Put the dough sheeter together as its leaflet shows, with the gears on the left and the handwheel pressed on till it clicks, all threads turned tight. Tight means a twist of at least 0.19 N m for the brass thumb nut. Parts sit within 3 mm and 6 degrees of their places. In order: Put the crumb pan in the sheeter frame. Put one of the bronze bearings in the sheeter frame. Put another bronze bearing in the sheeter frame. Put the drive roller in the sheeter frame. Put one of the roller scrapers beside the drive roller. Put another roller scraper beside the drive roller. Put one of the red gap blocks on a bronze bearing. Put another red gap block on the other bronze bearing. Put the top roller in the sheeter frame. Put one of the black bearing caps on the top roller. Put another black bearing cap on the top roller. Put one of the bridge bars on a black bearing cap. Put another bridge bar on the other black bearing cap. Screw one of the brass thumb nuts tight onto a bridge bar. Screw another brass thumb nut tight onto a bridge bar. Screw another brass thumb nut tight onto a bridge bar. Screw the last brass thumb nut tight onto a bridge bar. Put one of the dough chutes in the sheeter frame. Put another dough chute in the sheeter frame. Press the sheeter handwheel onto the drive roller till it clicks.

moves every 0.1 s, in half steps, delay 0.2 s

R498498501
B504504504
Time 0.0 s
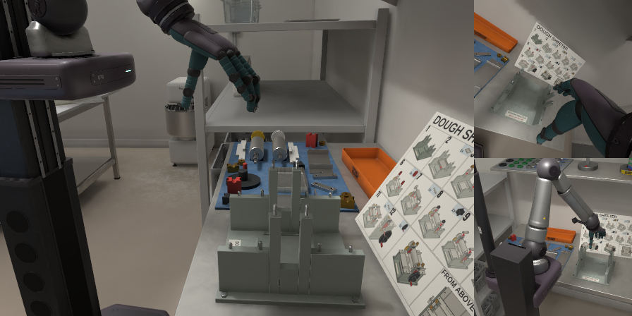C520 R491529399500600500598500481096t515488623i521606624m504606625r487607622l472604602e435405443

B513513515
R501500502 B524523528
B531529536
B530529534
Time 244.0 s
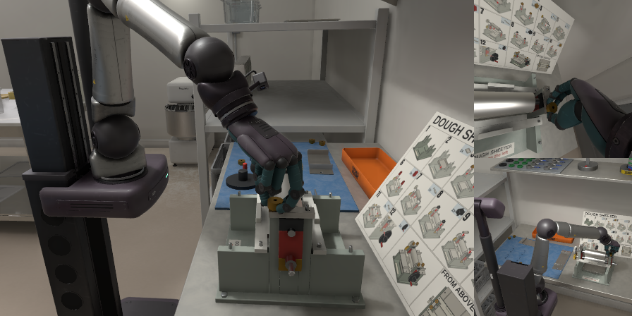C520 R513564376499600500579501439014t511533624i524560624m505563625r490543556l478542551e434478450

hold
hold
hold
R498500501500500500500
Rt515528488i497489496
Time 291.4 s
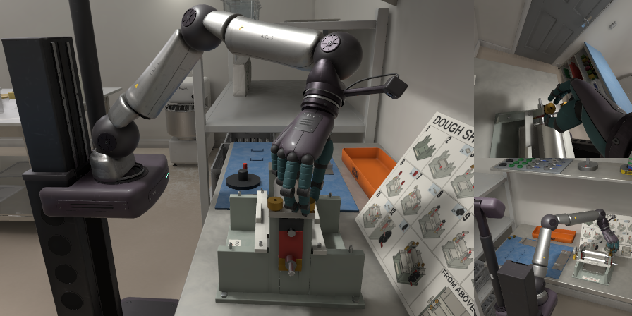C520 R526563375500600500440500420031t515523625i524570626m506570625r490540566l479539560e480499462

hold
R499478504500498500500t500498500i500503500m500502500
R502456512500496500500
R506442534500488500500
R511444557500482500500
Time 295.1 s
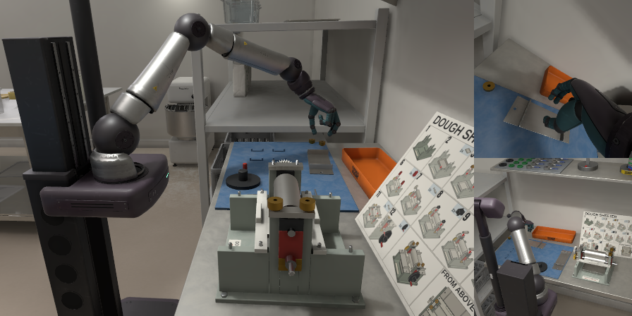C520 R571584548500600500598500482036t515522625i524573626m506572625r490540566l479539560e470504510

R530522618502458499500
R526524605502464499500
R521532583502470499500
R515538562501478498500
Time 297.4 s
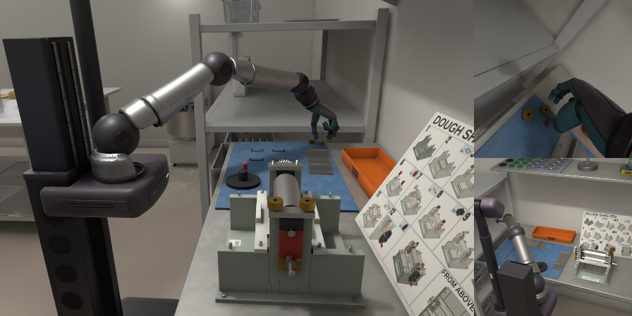C520 R579599578500600500599500517036t515522625i524573626m506572625r490540566l479539560e483527518

R498520499
R498512499502500499500
hold
hold
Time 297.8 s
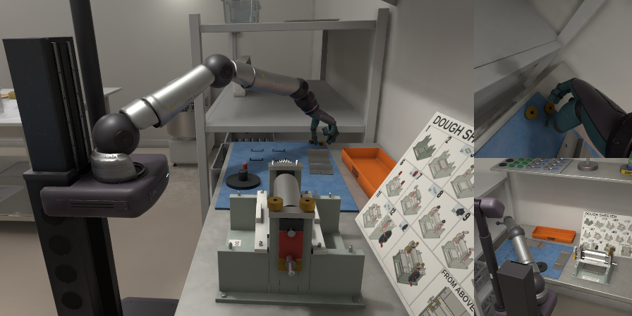C520 R579604578500600500598500517036t515522625i524573626m506572625r490540566l479539560e483529518

hold
Rt500507500i500493500m500494500
Rt500513500i500487500m500488500
Rt500507500i500493500m500494500
Rt501506499i500497499m500497499r500500499l500500499
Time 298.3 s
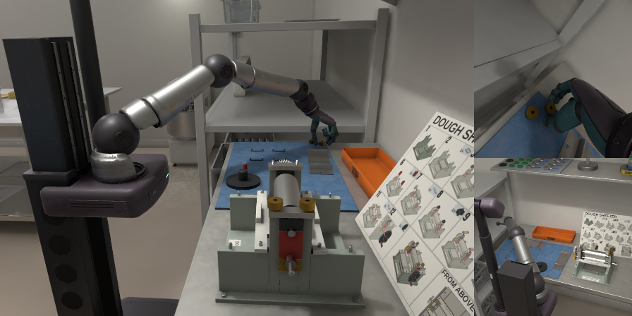C520 R579604578500600500598500517029t515525625i524569626m506569625r490540566l479539560e483529518

Rt501509497i499496498m500498498r500500497l500500497
Rt502513496i499493498m500496498
Rm500496498r500500497l501500497
R498496499t501512496i499491497m500495498r500500497
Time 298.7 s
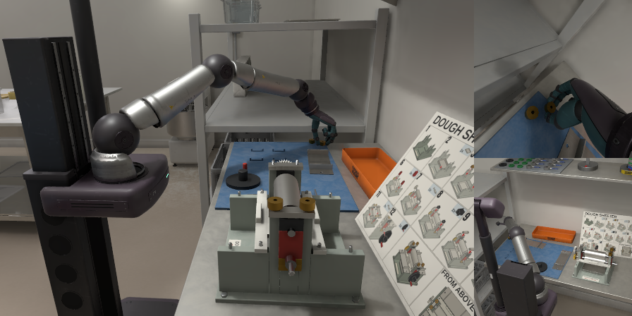C520 R579604578500600500598500517017t515532624i524565626m506563624r490540564l479540558e483529518

R498492499t501507498i499493498m500497499r500500497l501501498
R496482495500498500500r500500497l500500498
R494468487r500500497l500500498
R486454467500492500500l500500498
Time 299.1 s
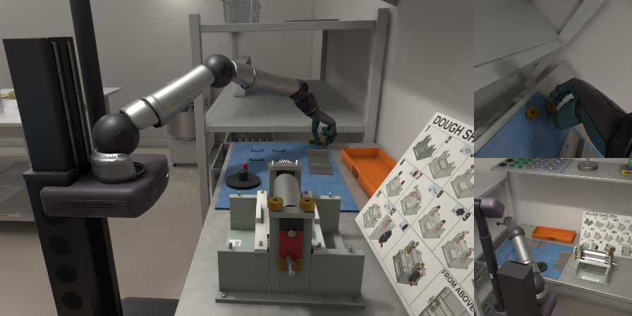C520 R579604578500600500598500517017t514532624i524564625m506563624r490540561l479540555e483528518

R477446446500488500500r500501497l500501498
R466446416500482500500
R458452396500476500500
R451456381500472500500r499501499l500501499
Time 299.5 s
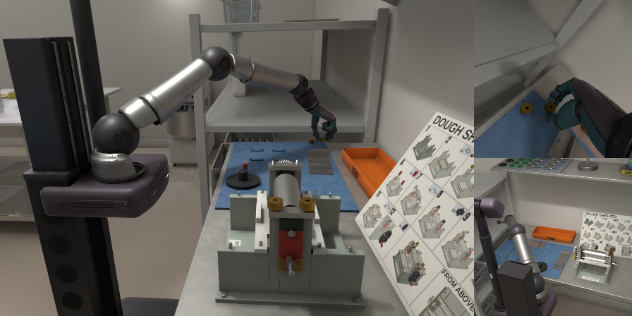C520 R577598574500600500598500521017t515532624i524564625m506563624r490540558l479540553e482521514

R447456376500470500500t502510497i499493498m500497499
R447456374500470500500t502511497i499492498m500496499r500501499
R447456374500470500500t502513497m500495499r500502499e474430366
R447456374500472500500
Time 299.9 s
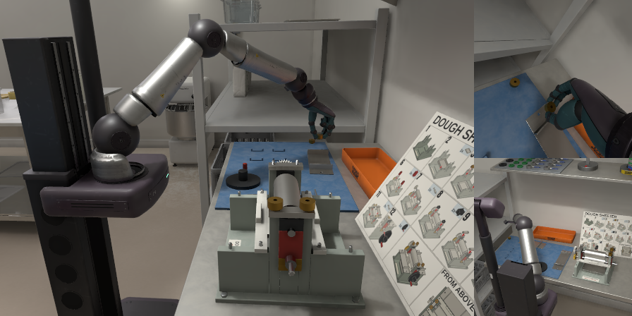C520 R570591555500600500594500535017t515532624i524564625m506562624r490541557l478542551e477503498

R447456374501472502500i498491497
R447456374501470502500
R449456373501470502500
R449456373500470500500
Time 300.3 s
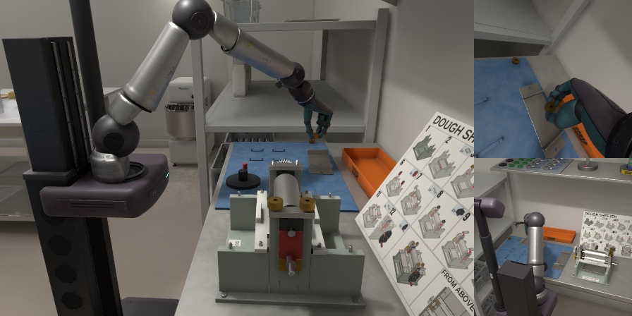C520 R561583532500600500586500551016t515532624i524564625m506562625r490543556l478542551e470490471

R449456373500470500500
R449456373501470502500
R448456372501470502500
R450456371501470502500
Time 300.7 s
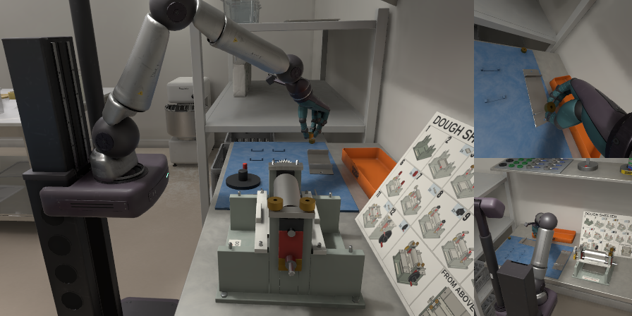C520 R552576511501600500576499565016t515532624i524564625m506562625r490543556l478542551e460487452

R448456372501470502500
R449456373501470502500
R449456373501470502500
R451456373501470502500e445510437
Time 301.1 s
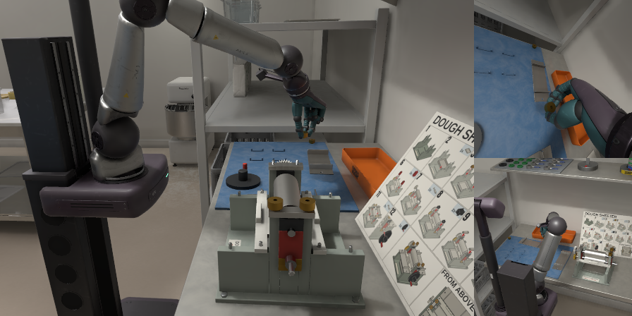C520 R543569490501600500563500577016t515532624i524564625m506562625r490543556l478542551e449486438

R450456371502470501500
R450456371502470501500
R448456370501470502500
R448456372501470502500
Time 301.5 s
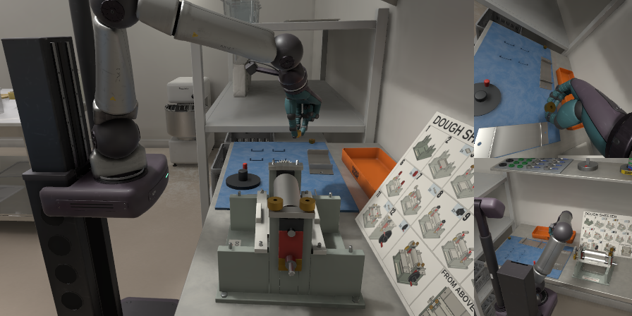C520 R535562470501600500549500587016t515532624i524564625m506562625r490543556l478542551e439487429

R448456372501470502500
R451458375501472502500
R452462379501472502500
R456478390501476502500
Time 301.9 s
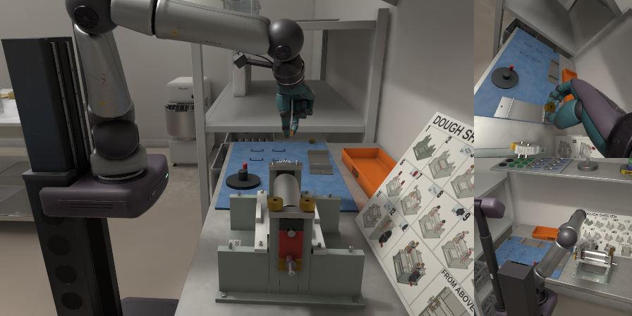C520 R528556451501600500536500593016t515532624i524564625m506562625r490543556l478542551e434489424

R460496403501478502500
R468518424501484502500t503513496i499492498m500495498
R477532444501488502500
R485536465501492502500t502511496i499493498m500496498
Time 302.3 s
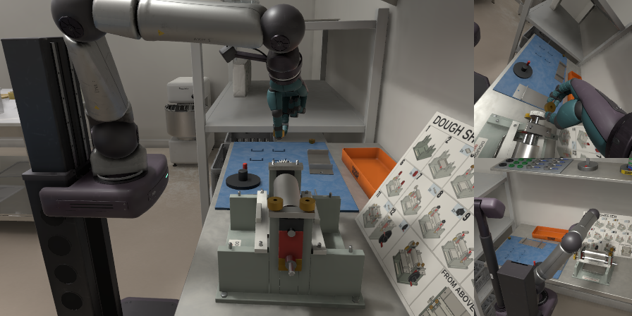C520 R520552431501600500520500598016t515532624i524564625m506562625r490543556l478542551e431493416

R490532480t501509497i499494498m500497498
R493522492
R495510497498498501500m499498499
R498504501
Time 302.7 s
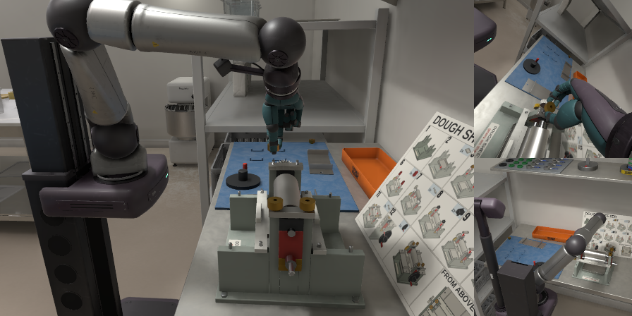C520 R517558425500600501516499599016t515531624i524564625m507562624r490543556l478542551e431496413

hold
hold
R498498501
hold
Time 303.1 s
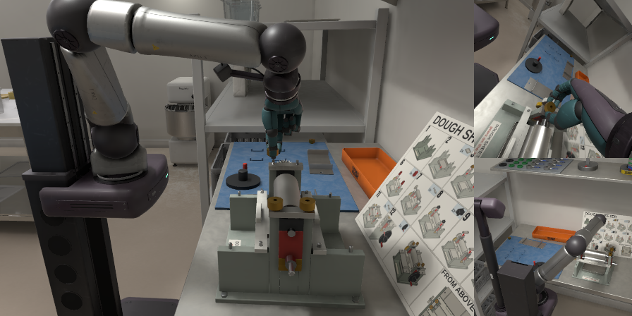C520 R517559425499600500515500599016t515532624i524564625m506562624r490543556l478542551e431496413

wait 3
R499500502
R497500505
hold
hold
R498498501
hold
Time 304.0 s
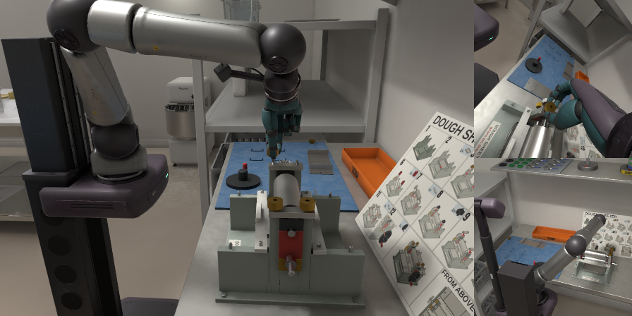C520 R517559425500600500515500599016t515532624i524564625m506562624r490543556l478542551e431496413

hold
R498500501
R499502498499502498500
R499506498497502497500
R499510498
R498512501
R498514501
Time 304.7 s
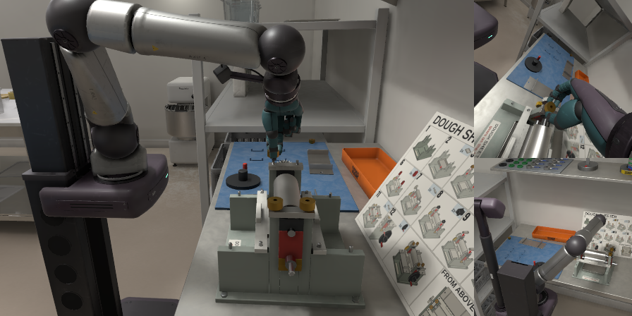C520 R517561425501600499516501599016t515532624i524564625m506562624r490543556l478542551e431496413

R498510501
R496506501
hold
hold
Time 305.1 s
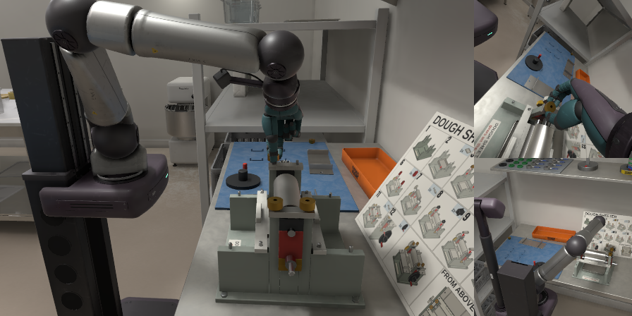C520 R517563425501600499516501599016t515532624i524564625m506562624r490543556l478542551e431496412

Rt501506499i499495499
Rt500502500i500498500m500499500
Rt500499500i500501500m500501500
Rt500497500i500503500m500503500
Rt500495500i500505500m500505500
Rt501494500i500505500m500506500r500498504l500498504
Ri500502500m501504501l500499503
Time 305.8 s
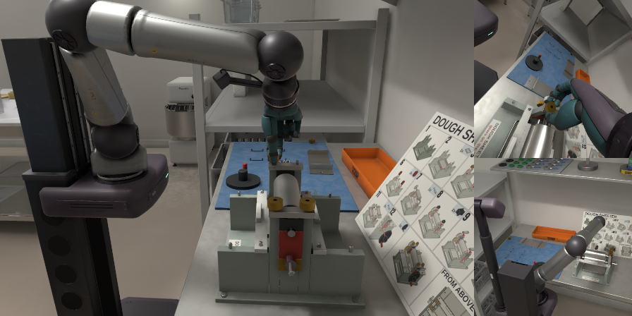C520 R517563425501600499516501599023t514529624i524568626m505565624r490543556l478542551e431496413

Rr500498507l501498506
R499498502t500499500i499499500r500500504
R500496508502500501500r500500504l501499504
R496494516l500500502
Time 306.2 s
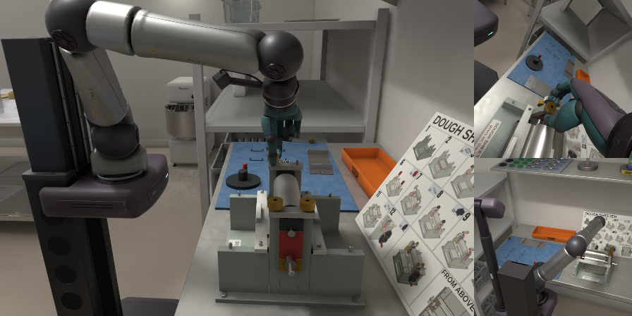C520 R517563425501600499516501599030t515524624i524570626m506569625r490541563l479539557e431496413

R485496526r500500502
R473498533l500500501
R477498541r500499501
R491498547r500499501
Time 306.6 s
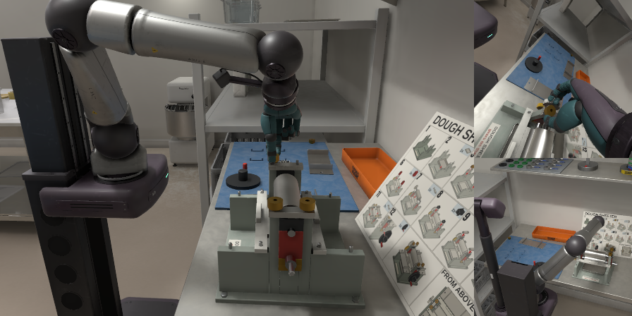C520 R516562428500600500516500599033t515521625i523569626m506569625r490541565l479539559e430495414

R515498541t500504500
R532498530t498505499
R544500507t497505499
R546500488t493504499
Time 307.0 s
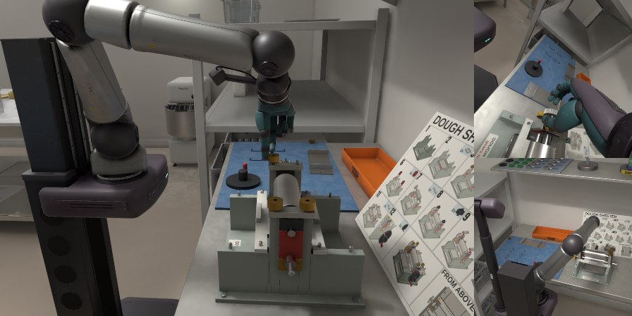C520 R516562434500600500516500599032t521522625i523569626m506569625r490540566l479539559e430493416

R532500469t491499500
R512502457t492495501
R484502461t495493501
R465500473t498494501
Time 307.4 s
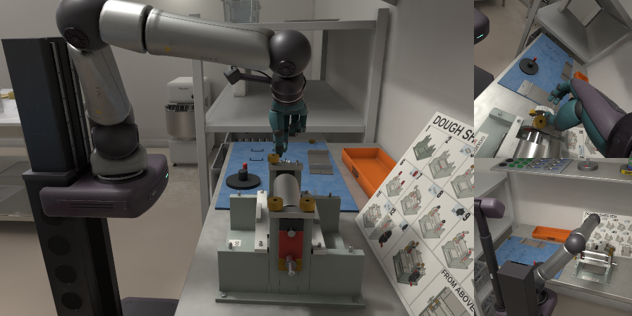C520 R522562432500600500516500599026t513529623i523569626m506569625r490540566l479539560e435496414

R455500495t501495501
R454498514t504498501
R468498533t507500501
R488498541t509505500
